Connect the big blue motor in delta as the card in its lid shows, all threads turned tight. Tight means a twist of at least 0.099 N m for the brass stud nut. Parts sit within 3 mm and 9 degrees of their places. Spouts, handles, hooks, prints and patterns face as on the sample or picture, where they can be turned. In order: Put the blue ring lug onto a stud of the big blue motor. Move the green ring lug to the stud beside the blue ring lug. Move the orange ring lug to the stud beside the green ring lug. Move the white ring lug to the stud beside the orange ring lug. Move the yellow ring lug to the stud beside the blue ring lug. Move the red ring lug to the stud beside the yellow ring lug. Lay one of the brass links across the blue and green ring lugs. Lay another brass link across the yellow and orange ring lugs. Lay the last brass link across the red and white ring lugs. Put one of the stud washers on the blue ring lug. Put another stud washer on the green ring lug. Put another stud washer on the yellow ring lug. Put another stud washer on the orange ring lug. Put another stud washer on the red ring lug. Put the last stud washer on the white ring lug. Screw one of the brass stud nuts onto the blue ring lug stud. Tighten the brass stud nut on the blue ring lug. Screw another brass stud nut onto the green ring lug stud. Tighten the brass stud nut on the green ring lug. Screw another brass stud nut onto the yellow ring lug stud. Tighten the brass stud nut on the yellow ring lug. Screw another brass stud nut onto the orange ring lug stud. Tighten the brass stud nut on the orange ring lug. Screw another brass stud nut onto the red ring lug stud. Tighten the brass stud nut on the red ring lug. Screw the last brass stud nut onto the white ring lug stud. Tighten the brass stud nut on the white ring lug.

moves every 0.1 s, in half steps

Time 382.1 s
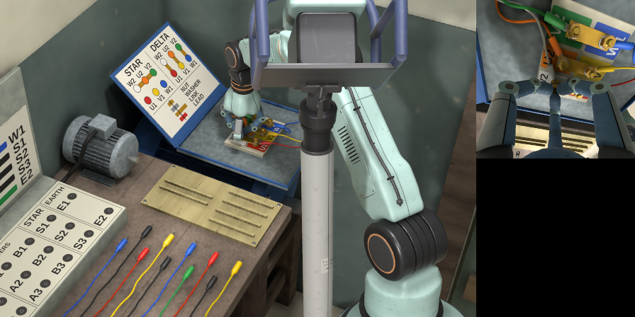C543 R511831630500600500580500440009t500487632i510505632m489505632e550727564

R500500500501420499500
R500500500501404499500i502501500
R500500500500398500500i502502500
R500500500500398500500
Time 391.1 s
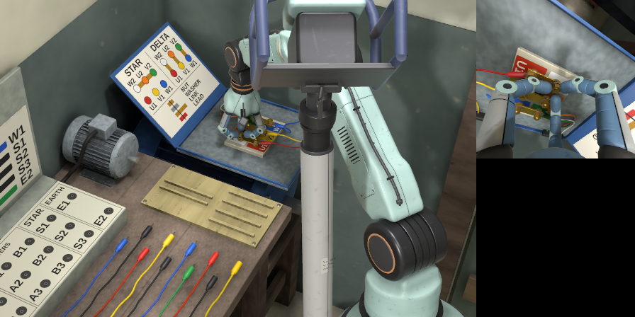C543 R511831630500600500408500540016t500484632i514508633m486508633e550727564

R500500500501398499500
R500500500501396499500
R500500500501396499500
R500500500500396500500
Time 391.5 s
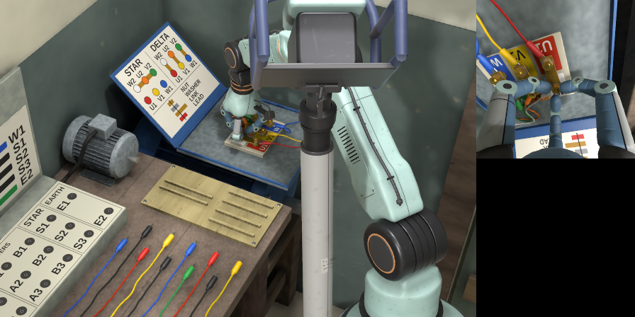C543 R511831630500600500407500462016t500484632i514508633m486508633e550727564

R500500500500398500500
R500500500501400499500
R499500499501414499500
R500500500500434500500
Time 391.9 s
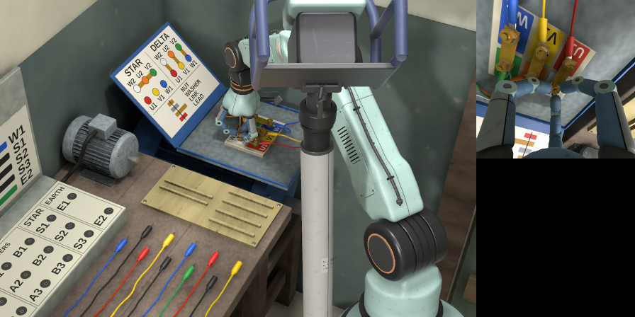C543 R511831630500600500456500410016t500484632i514508633m486508633e550727564

R500500500500464500500
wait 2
R500500500500500500500
hold
Rt500505500i495498500m505497500
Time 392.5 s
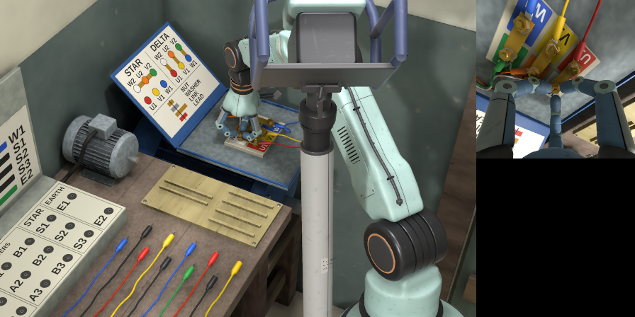C543 R511831630500600500471500404016t500484632i514508633m486508633e550727564

hold
R500500500500502500500t500505500i495498500
R500500500500506500500t500502500i495497500m505497500
R500502500500512500500t500501499i498499498m502499498
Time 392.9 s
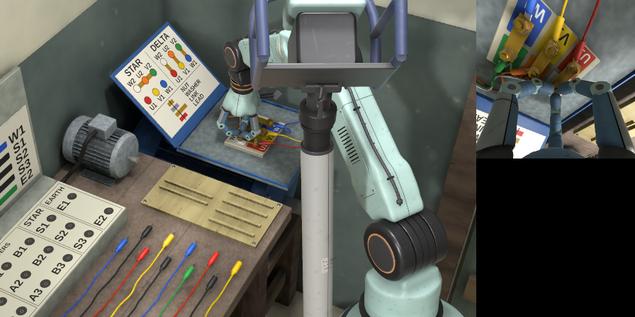C543 R511831630500600500469500405007t500489633i510506634m490506634e550727564

R500502500500532500500t500503497i495497496m505497496
R500504500500554500500
R500502500500576500500i495497496
R500502500499594501500t500504497m506497496
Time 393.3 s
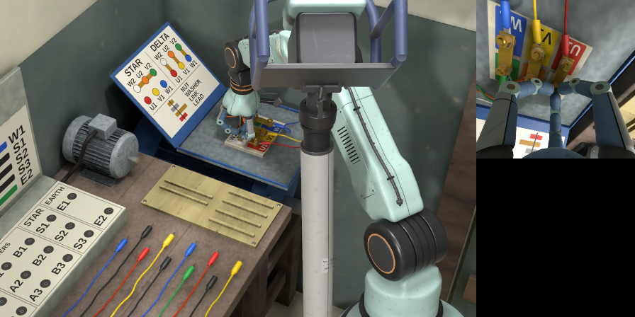C543 R511831630500600500435500424007t500488633i510506633m490506633e550727563

R500502500499602501500t500505497i494496495m507496495
R500502500499604501500
R500502500500604500500
R500502500500602500500
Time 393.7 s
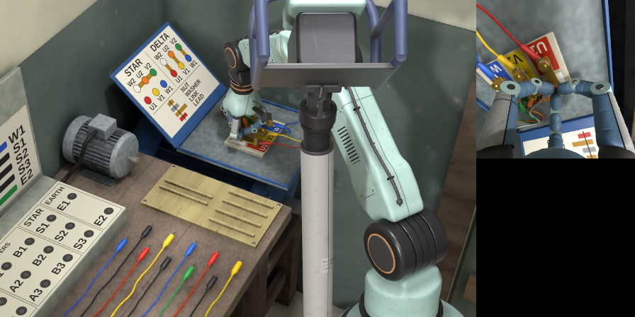C543 R511831630500600501400500492007t500488632i510506633m490506633e550727563

R500502500499602501500
R501502501499604501500
R501502501499602501500
R500502500499604501500
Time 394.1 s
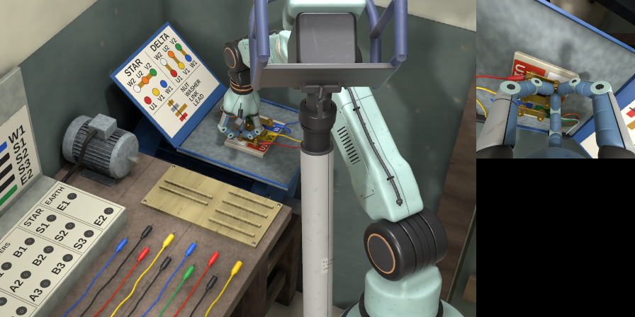C543 R511831630500600500423500564007t500488632i510506633m490506633e550727564

R500502500499604501500
R500502500499604501500
R500502500500602500500
R500502500500604500500
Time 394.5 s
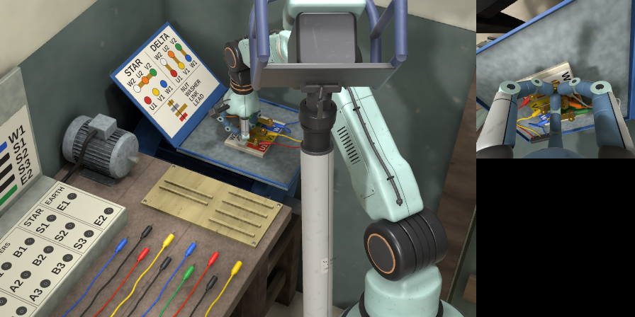C543 R511831630500600500492500600007t500488632i510506633m490506633e550727564

R500502500499602501500
R501502501499602501500
R500502500500602500500
R500502500500604500500
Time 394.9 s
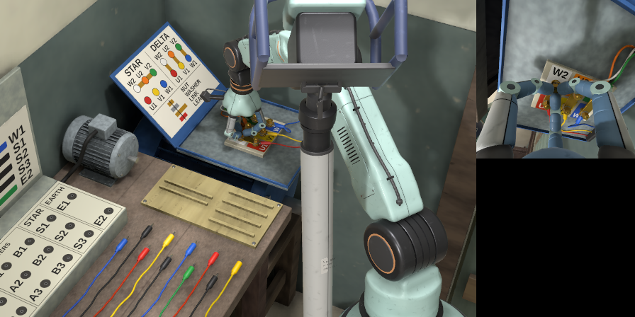C543 R511831630500600500565500576007t500488633i510506633m490506633e550727564

R500502500499604501500
R500502500499602501500
R500502500500604500500
R500502500500604500500
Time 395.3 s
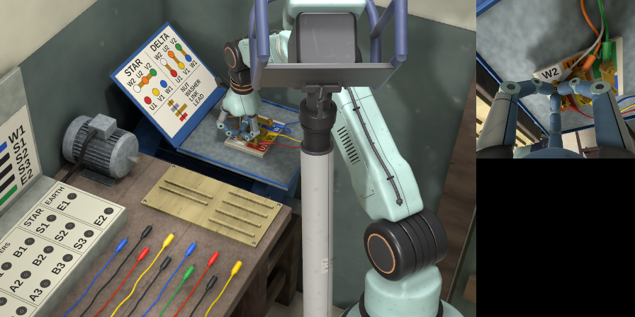C543 R511831630500600500600500507007t500488633i510506633m490506633e550727564

R500502500500602500500
R500502500500600500500
R500502500500586500500
R500502500500564500500
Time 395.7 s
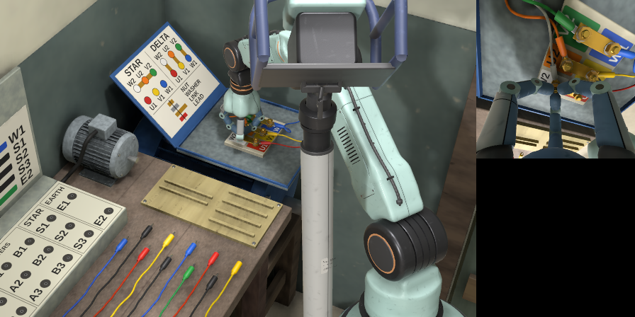C543 R511831630500600500579500439007t500488633i510506633m490506633e550727564

R500502500500536500500
hold
hold
R500502500500494500500t500504497i495497496m506497496
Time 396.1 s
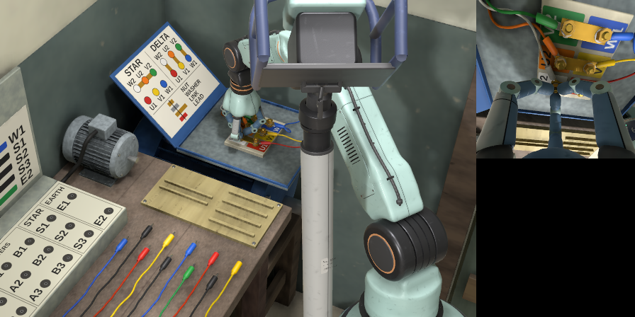C543 R511831630500600500568500427007t500488633i510506633m490506633e550727564

R500502500500488500500t500501499i498499499m502499499
R500502500500468500500t500499500i501501500m499501500
R500502500500444500500t500497500i503502500m497502500
R500502500500420500500t500496500i504502500m496502500
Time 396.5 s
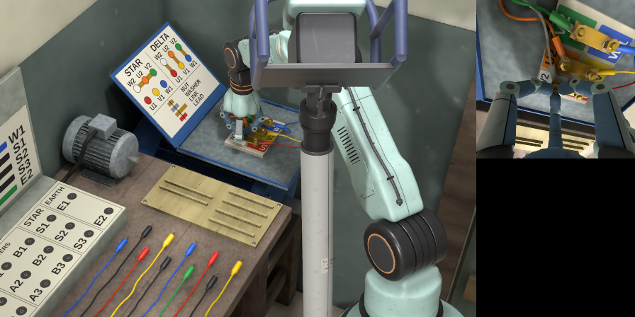C543 R511831630500600500583500445010t500487632i511507632m489506633e550727564

R500500500500404500500
R500498500500398500500
R500500500501398499500m500501500
R500500500501396499500
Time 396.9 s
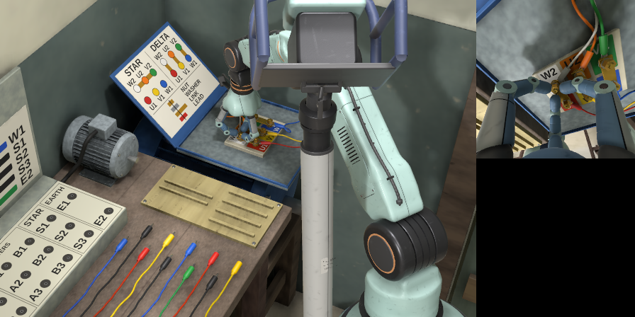C543 R511831630500600500599500517016t500484632i514508632m486508633e550727564

R500500500500396500500
R501500501500396500500
R501500501500396500500
R500500500500398500500
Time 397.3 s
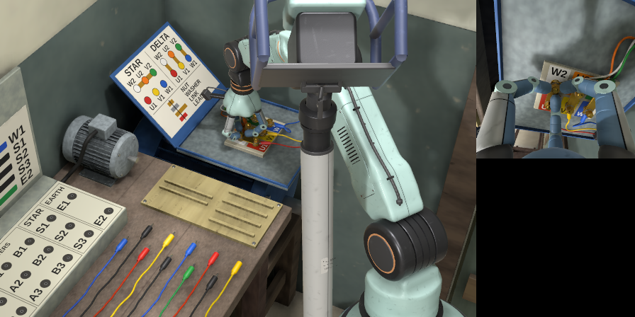C543 R511831630500600500557500582016t500484632i514508632m486508632e550727564

R500500500500396500500
R500500500501396499500
R500500500501398499500
R499500499500398500500
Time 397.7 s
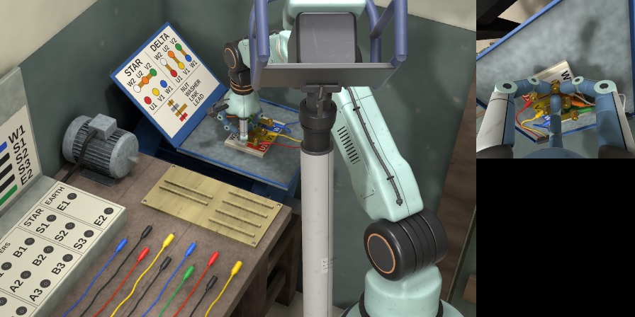C543 R511831630500600500482500598016t500484632i514508632m486508632e550727564

R500500500500398500500
R500500500500396500500
R500500500501398499500
R500502500501396499500
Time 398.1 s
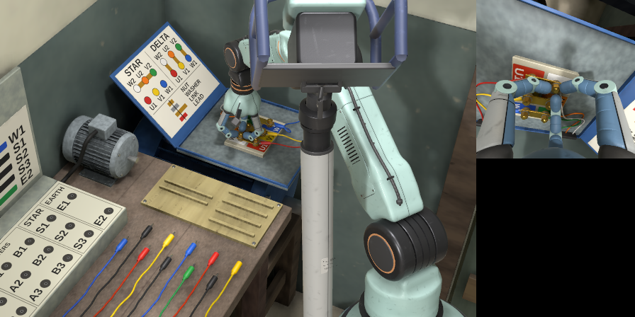C543 R511831630500600500418500557016t500484632i514508632m486508632e550727564

R500500500500396500500
R500502500500396500500
R499500501501398499500
R500500500501398499500
